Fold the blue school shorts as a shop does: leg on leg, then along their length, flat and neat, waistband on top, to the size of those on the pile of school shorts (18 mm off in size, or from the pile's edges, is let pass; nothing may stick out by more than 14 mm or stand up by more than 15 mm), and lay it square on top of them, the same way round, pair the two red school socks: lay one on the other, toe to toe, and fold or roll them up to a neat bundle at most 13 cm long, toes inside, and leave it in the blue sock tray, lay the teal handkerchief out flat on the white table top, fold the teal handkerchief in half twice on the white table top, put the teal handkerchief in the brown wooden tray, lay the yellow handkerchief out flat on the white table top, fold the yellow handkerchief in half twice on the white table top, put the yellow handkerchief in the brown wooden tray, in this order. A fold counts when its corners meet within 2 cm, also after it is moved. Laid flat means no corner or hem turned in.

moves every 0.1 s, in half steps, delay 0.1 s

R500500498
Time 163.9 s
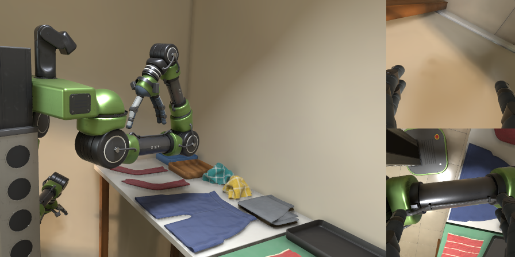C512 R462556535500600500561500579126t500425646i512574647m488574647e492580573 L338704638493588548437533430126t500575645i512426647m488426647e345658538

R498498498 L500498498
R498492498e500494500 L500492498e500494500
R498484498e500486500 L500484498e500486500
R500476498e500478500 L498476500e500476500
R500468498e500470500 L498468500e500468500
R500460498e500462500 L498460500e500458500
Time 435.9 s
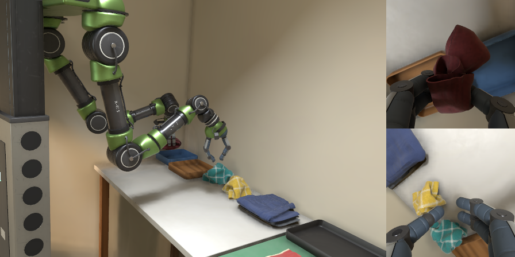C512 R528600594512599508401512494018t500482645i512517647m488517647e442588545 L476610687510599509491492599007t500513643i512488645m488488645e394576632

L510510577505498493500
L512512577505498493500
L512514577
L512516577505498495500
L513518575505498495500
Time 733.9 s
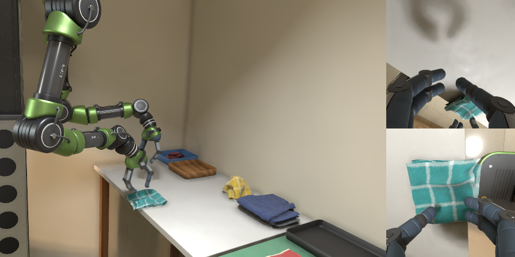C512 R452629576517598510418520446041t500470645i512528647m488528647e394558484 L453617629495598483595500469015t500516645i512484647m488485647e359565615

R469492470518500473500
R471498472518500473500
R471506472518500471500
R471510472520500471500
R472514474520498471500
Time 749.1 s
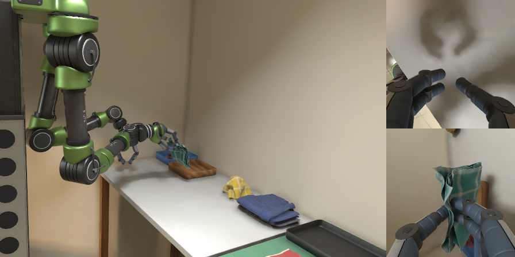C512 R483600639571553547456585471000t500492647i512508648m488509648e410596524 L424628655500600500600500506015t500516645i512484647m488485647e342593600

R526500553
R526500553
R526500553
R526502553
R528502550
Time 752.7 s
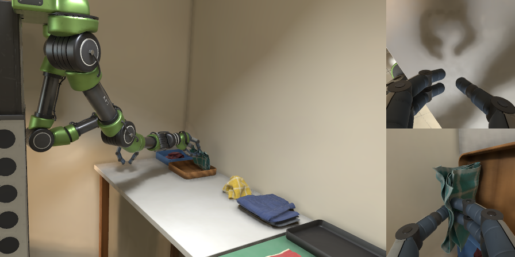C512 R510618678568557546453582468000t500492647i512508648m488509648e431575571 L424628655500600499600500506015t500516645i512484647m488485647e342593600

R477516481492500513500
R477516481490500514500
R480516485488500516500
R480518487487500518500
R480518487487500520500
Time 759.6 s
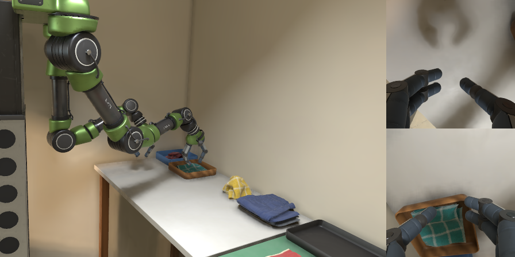C512 R506620645503599511409507460041t500471645i512528647m488529647e440578562 L443620662499600500599501488026t500522645i512479647m488479647e361596616

R515490465507498503500 L569498518500514500500
R513492468 L569498518500514500500
R513494468504498501500 L569498516500514500500
R514492470504498501500 L569498516500514500500
R511494468505498503500 L569500514500512500500
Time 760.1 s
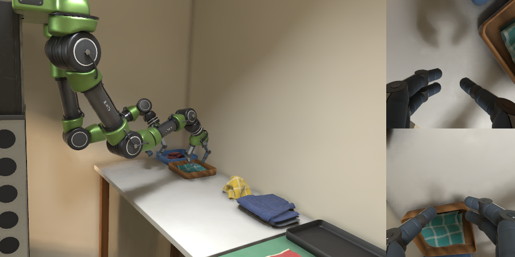C512 R509619638501599515409507459041t500471645i512528647m488529647e440581556 L458620666499600501597501477026t500522645i512479647m488479647e374595625

R511494468505498503500 L569500516502512500500
R510496470504498501500 L569500514502512500500
R510494474504498501500 L569500514502514500500
R509496476504498501500 L569500514500514502500
R507496481507498503500 L569502514500516502500
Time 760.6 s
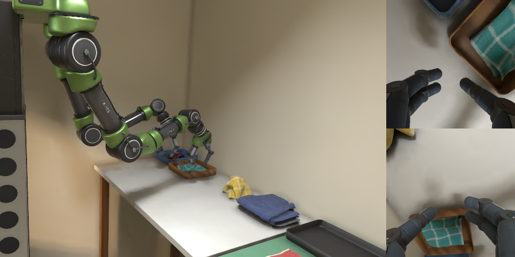C512 R512618632499598518410507457041t500471645i512528647m488529647e440583552 L473620670498600501595502468026t500522645i512479647m488479647e387591632

R506496483507498503500 L569502514500516500500
L567506514500514500500
L567510514
L565516514502506500500
L563522515502506498500
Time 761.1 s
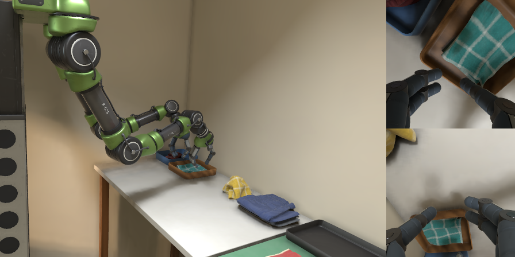C512 R513617630497598522410507457041t500471645i512528647m488529647e440584549 L488622673497600501591503458026t500522645i512479647m488479647e400585638

L561530513502506498500
L556536512500506498500
L544546508500506500500
L527552506
L512552502500504498500
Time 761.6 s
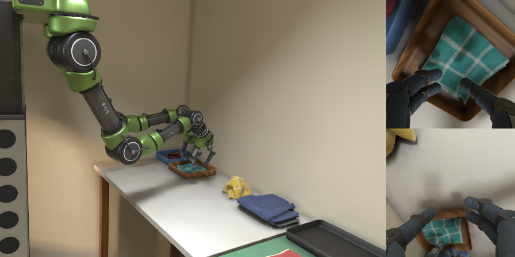C512 R513617630497598522410507457041t500471645i512528647m488529647e440584549 L501629676497600502589503454026t500522645i512479647m488479647e411578643

L504542499
L500532498
L498526498
L498520498
L498514498
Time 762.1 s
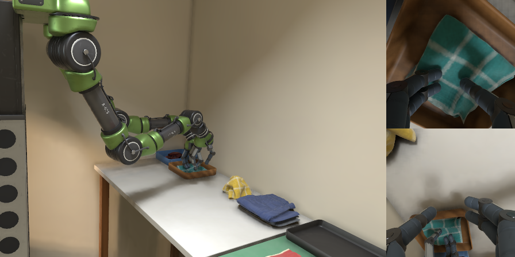C512 R513617630497598522410507457041t500471645i512528647m488529647e440584549 L503638677498600501588503453026t500522645i512479647m488479647e412576643

L498508498
L498508498
hold
hold
hold
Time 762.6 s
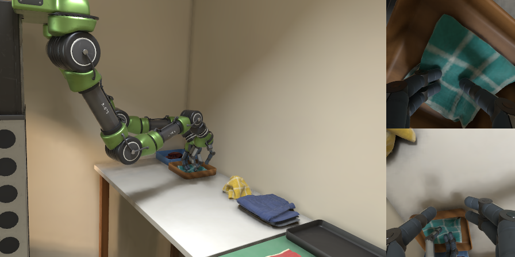C512 R513617630497598522410507457041t500471645i512528647m488529647e440584549 L503640677498600501588502453025t500521645i512479647m488479647e413576644

Lt500502501
hold
R500500500
Lm500501500
hold
Lt500503502
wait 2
L496504499
L496502499t500504501
hold
L496502501t500504501
L496502503
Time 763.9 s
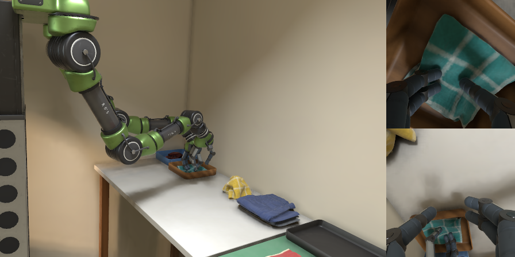C512 R513617630497598522410507457041t500471645i512528647m488529647e441584550 L503639677499600501588502453026t500522646i512479647m488479647e412576644

L499502506
L500502512
L502502516
L501502518
L501502518502500502500
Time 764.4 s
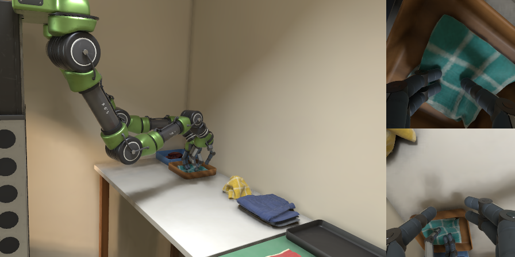C512 R513617630497598522410507457041t500471645i512528647m488529647e440584550 L504639678498600501588502453027t500524646i512479647m488479647e413575645

L500502516t500501500
L500502512
L499502508t500499500
hold
hold
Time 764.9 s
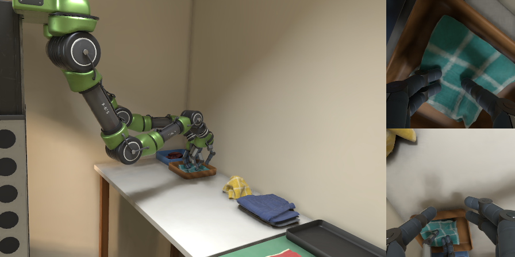C512 R513617630497598522410507457041t500471645i512528647m488529647e440584550 L504639682498600502588503453028t500524646i512479647m488479647e415573647

L498502500t500499500
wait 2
L498496498t500499500
L498488498
L498476498
L498466498
R498498498 L495462491
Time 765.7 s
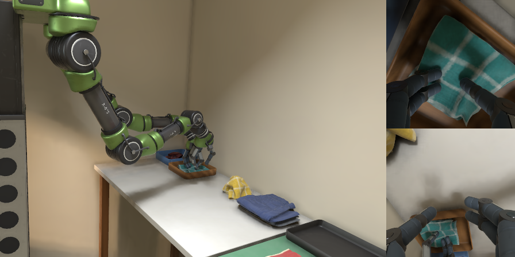C512 R513617630497598522410507457041t500471645i512528647m488529647e440584550 L504638682498600502588503453026t500522646i512479647m488479647e415573647

L494466485
L492474475
L491482467
L488488461
L488490461
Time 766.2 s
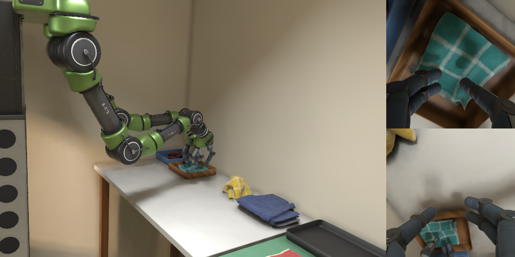C512 R513617630497598522410507457041t500471645i512528647m488529647e440584550 L503632679498600502588503453026t500522646i512479647m488479647e413575644

L488492461
L488492461
L488494459
L488492461
L489494467
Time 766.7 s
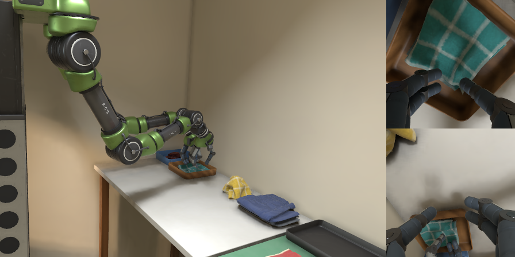C512 R513617630497598522410507457041t500471645i512528647m488529647e440584550 L501630671498600502588503453026t500522646i512479647m488479647e409580640

L492494475
hold
L497498492
hold
hold
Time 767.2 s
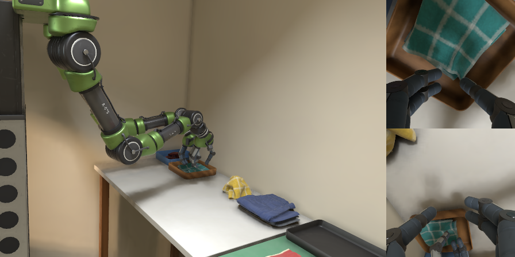C512 R513617630497598522410507457041t500471645i512528647m488529647e440584550 L500630666498600502588503453026t500522646i512479647m488479647e407581637

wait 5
L499500496500498500500t500498500i500501500m500501500
L499504492500496500500t500491497i500506498m500506498
L498508490500494502500t500497499i500502500m500502500
L498512490500492502500t500491497i500507498m500507498
L498512490502492502500t500502501i500500501m500500501
L498514488502492502500t500497500i500502500m500502500
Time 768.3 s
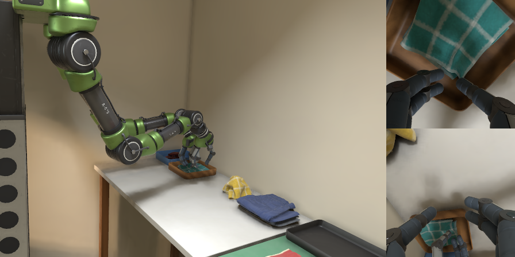C512 R513617630497598522410507457041t500471645i512528647m488529647e440584550 L500631665497600502589504456016t500516644i512483646m488483646e407582636

L498514488502492502500t500504502i500498501m500498501
L498514488500492502500
L497512490500492502500
L497510492500494502500
L497512494t500501500
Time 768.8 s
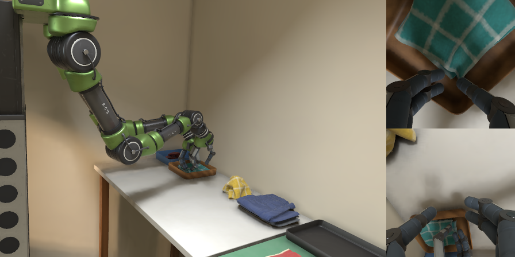C512 R513617630497598522410507457041t500471645i512528647m488529647e440584550 L500634663495600502592506461017t500518645i512483646m488483646e406582635

L499516496
L500520498
L500520498
L498516498
L498514498
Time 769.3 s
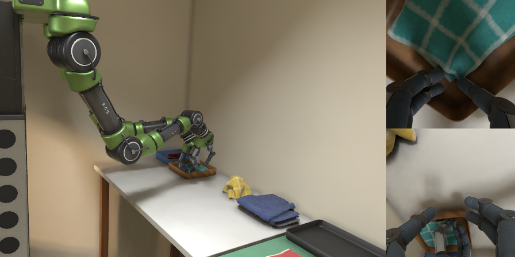C512 R513617630497598522410507457041t500471645i512528647m488529647e440584550 L500638662494600502592506462019t500519645i512483646m488483646e406583635

L498510498
L498508498
hold
hold
hold
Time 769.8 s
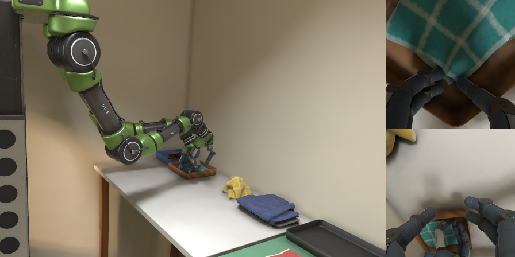C512 R513617630497598522410507457041t500471645i512528647m488529647e440584550 L500640662495600502593506462017t500517645i512483646m488483646e406583635

Lt500497501i500504500m500504500
hold
Lt500497501i500504500m500504500
Lt500496500i500505500m500504500
Lt500496500m500504500
Lt500496500i500505500m500504500
